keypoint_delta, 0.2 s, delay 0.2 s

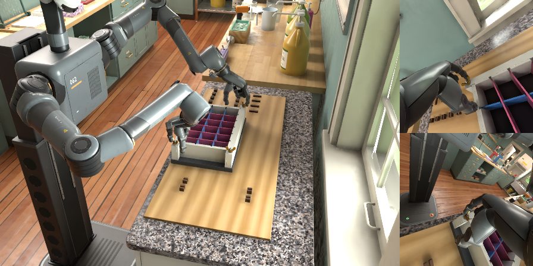R -73 762 1094, -1 100 1, -44 -1 90, 39, tips 17 8 124, 27 84 125, 6 44 75, -13 40 67. L 154 762 1395, 1 100 1, -100 1 2, 41, tips 17 -9 124, 27 -89 125, 6 -44 74, -13 -40 67. Base. Camera 874, 0 55 84, 100 0 0

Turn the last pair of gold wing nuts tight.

R499500499502500496498499504t500500500i500500500m500500500r500500499 L503499502504500500495500500t500500500i499508501m500500500r500500500 B500500499
